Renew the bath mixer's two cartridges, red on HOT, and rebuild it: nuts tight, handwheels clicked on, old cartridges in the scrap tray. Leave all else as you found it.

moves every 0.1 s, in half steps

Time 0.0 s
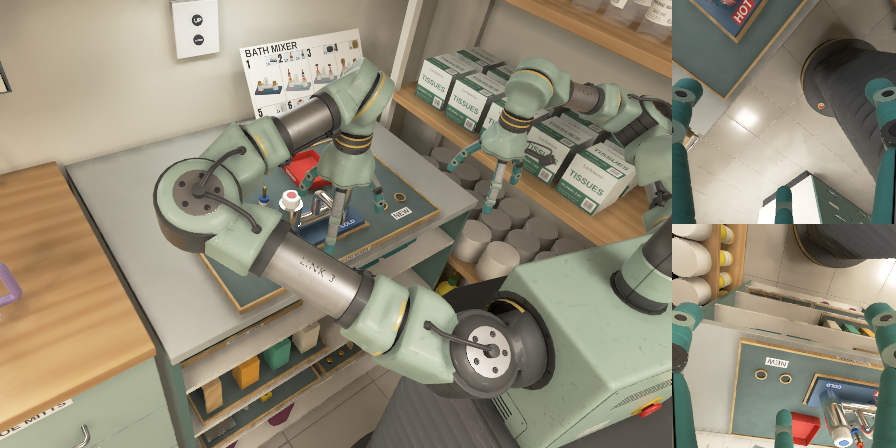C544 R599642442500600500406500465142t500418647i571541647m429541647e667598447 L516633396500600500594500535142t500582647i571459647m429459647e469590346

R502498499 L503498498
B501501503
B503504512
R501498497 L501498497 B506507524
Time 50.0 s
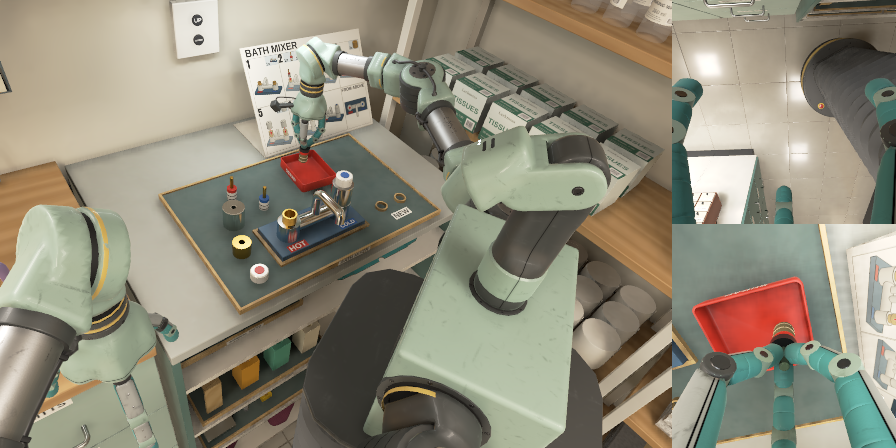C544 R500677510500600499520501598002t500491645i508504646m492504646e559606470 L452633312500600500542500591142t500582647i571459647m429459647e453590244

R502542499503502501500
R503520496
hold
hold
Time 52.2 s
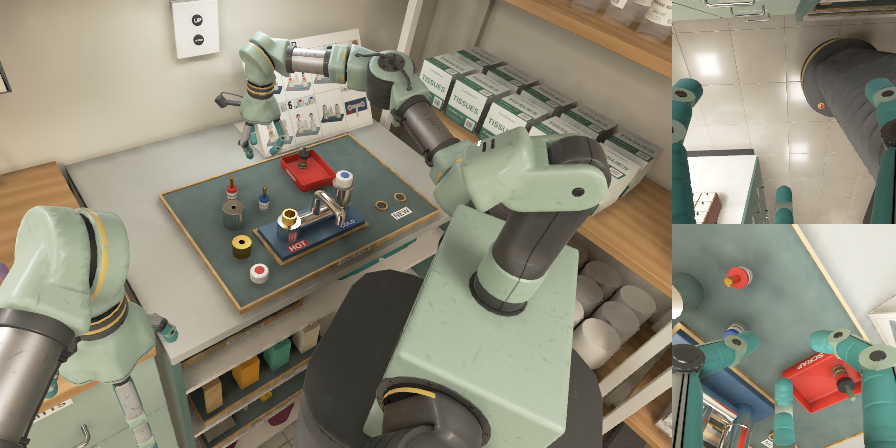C544 R469666482501600500555500583051t500467647i529517647m471517647e537600462 L452633312500600500542500591142t500582647i571459647m429459647e453590244

R409548411500534500500
R445546442500522500500
R474532469
hold
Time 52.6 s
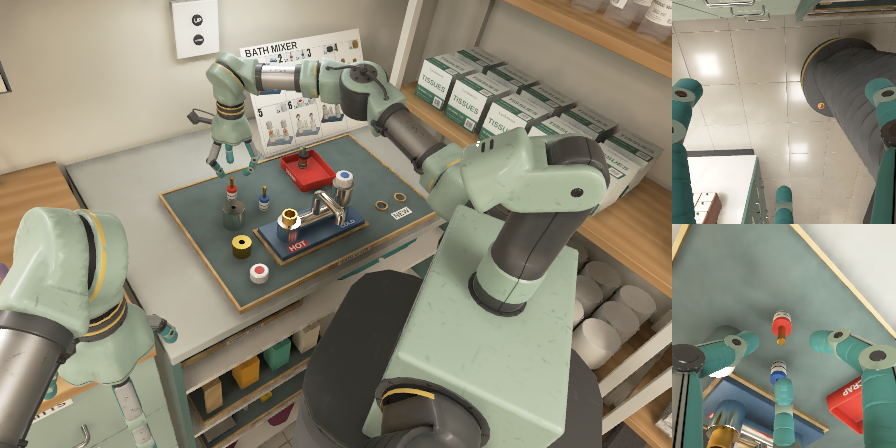C544 R457673470501600500567499574051t500467647i529517647m471517647e526605456 L451633312500600500542500591142t500582647i571459647m429459647e453590243

hold
hold
R502498499
hold
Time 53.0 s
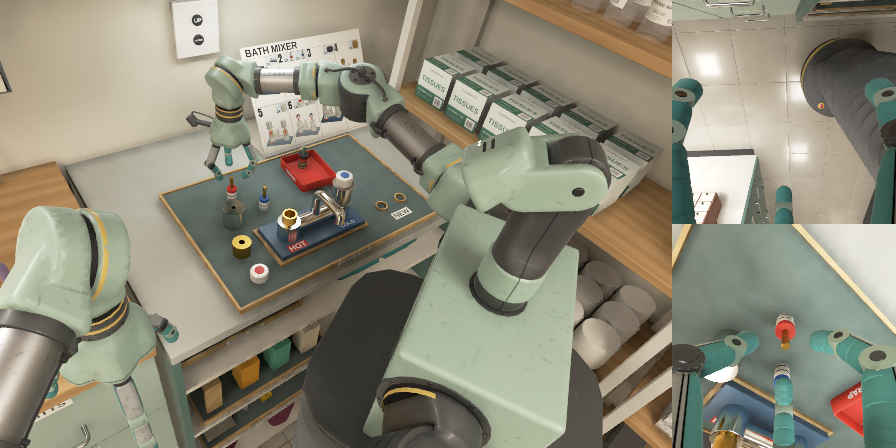C544 R457674470501600500568500574051t500467647i529517647m471517647e526605456 L452633312500600500542500591142t500582647i571459647m429459647e453590243

hold
hold
R503516501t500505500i495497500m505497500
R504536503501500502500
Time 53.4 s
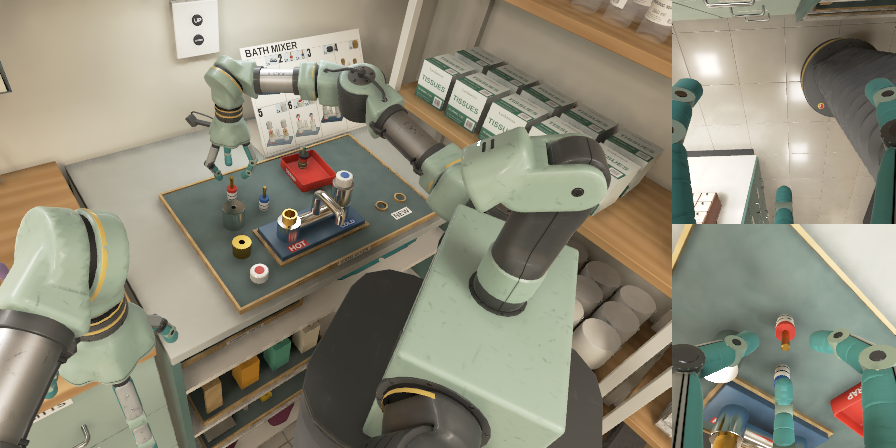C544 R457674470501600500567500574049t500467647i529516647m472516647e526605456 L452633312500600500542500591142t500582647i571459647m429459647e453590243

R504558503t500505500m505497500
R504568503t500505500i495497500m505497500
R503564501t500505500i495497500m505497500
R502552499t500505500m505497500
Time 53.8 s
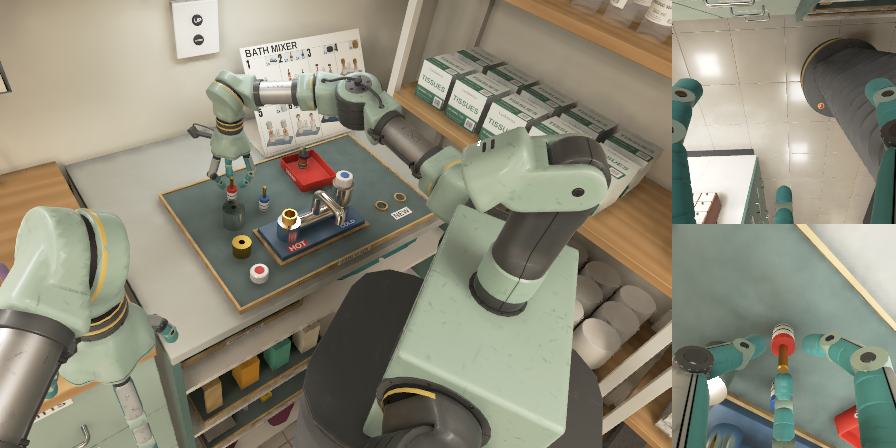C544 R457684471500600500568500574035t500474646i522513647m478513647e525611456 L452633312500600500542500591142t500582647i571459647m429459647e453590243

R503532498t500505500i495497500m505497500
Rt500505500i495497500m505497500
Rt500505500i495497500m505497500
Rt500505500i495497500m505497500
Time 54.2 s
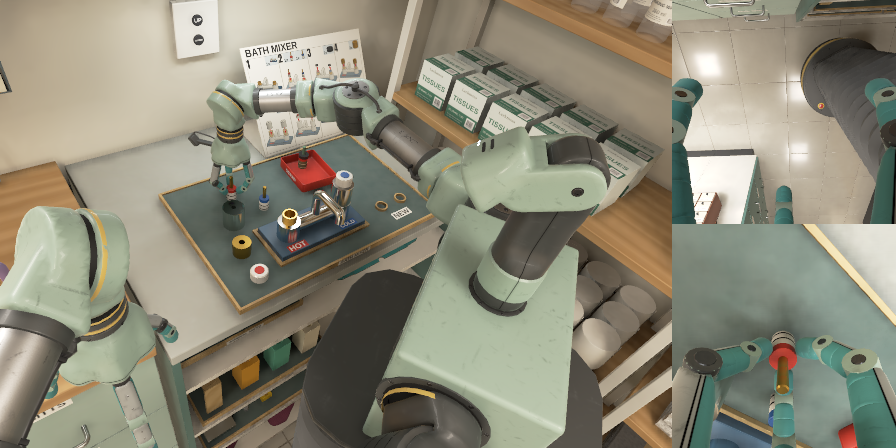C544 R457688471500600500567500574024t500480647i518510647m483510647e525613456 L452633312500600500542500591142t500582647i571459647m429459647e453590243

Rt500499500i495497500m501499499
Rt500505498i493496497m507496496
Rt500513494i484491490m517490490
Rt500517492i481490488m521489488
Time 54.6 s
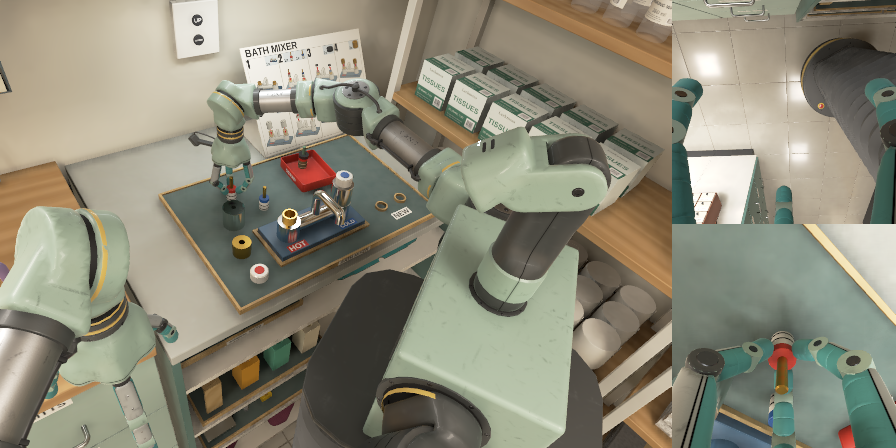C544 R457688471500600500567500574019t500481647i514508646m485508646e525614456 L452633312500600500542500591142t500582647i571459647m429459647e453590243

hold
R503494496i483490490m519489489
R508476493500502500500t500515493i483490489
R517454486500506500500
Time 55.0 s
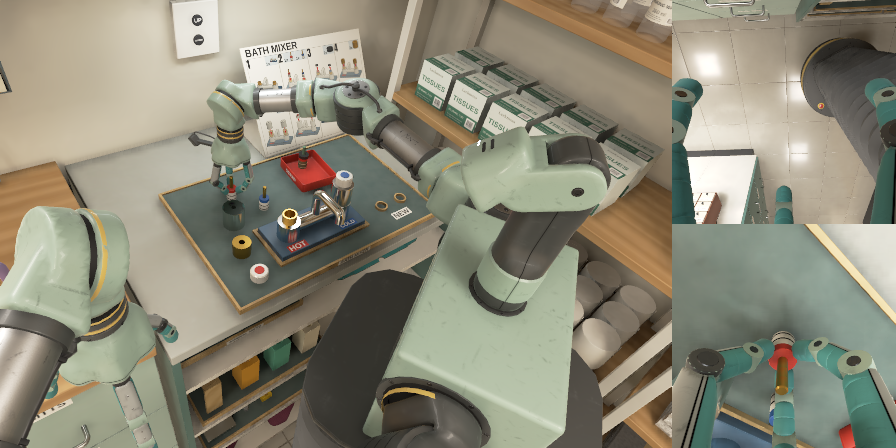C544 R457687470500600500568500574019t500482646i514508646m485509646e525613457 L452633312500600500542500591142t500582647i571459647m429459647e453590243

R539426467500514500500
R566406445500522500500
R591400424500530500500
R610402409500536500500t500516492i482489489m520487488
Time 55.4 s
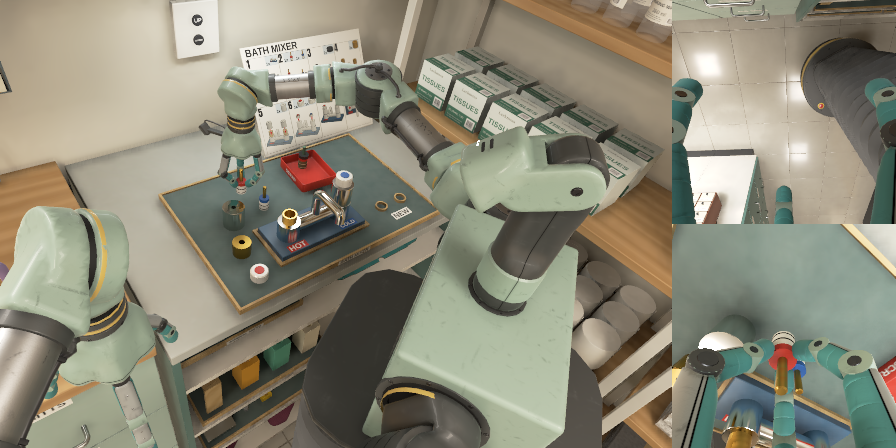C544 R464676464500600500574500567019t500482646i514508646m485509646e534605461 L452633312500600500542500591142t500582647i571459647m429459647e453590243

R622412398498540501500t500518491i480487487m522486486
R626424393498542501500t500520489i477486484m524485483e599456530
R628442392499542498500t500521488i476486483m525484482
R622464398499540498500
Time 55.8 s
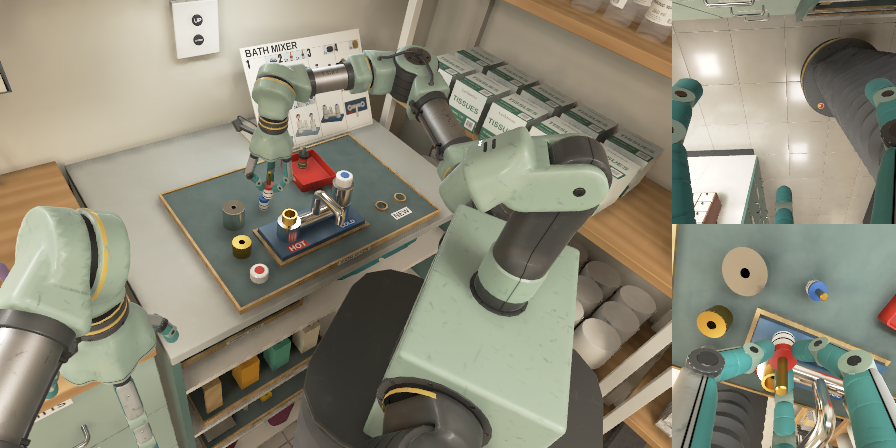C544 R484663448499600500587501548018t500482646i514508646m486509646e551598467 L452633312500600500542500591142t500582647i571459647m429459647e453590243

R600492417499534498500m525484483
R570512441499524498500
R541518466
hold
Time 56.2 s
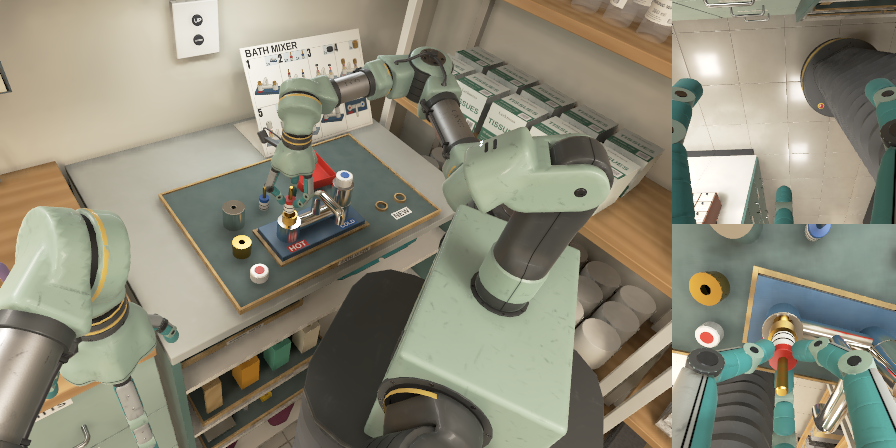C544 R495665439500600500593500537018t500482646i514508646m485509646e558598469 L452633312500600500542500591142t500582647i571459647m429459647e453590244

hold
hold
hold
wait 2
R502500499
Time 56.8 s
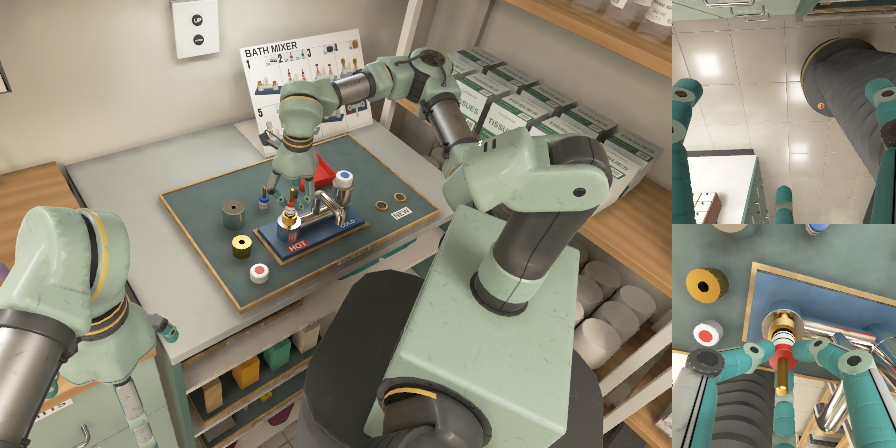C544 R495665438500600500593500537018t500482646i514508646m485509646e558599469 L452633312500600500542500591142t500582647i571459647m429459647e453590244

R502502499498502501500
R502506499t500520489i477485483
R502508499
R502510499500500500500
